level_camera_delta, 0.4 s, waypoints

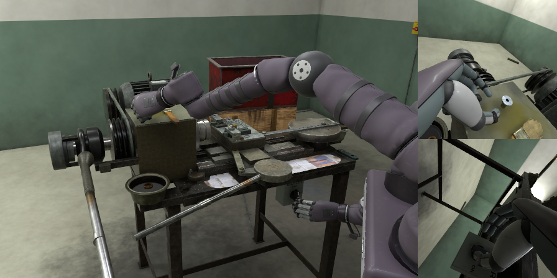R 365 757 1182, -37 21 91, -92 0 -38, 40, tips 15 15 139, 21 69 141, 4 69 140, -12 70 136, -27 73 121. L -203 366 1149, -15 60 78, 98 0 18, 13, tips 15 -21 139, 15 -63 141, 7 -35 80, -9 -32 71, -22 -32 63. Camera 1439, 0 38 93, 100 0 0

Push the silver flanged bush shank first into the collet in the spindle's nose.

R500500500500500500499t500500500i500500500m500499500l500500500 L495511531t500500500i500500500m500500500r500500500l500500500
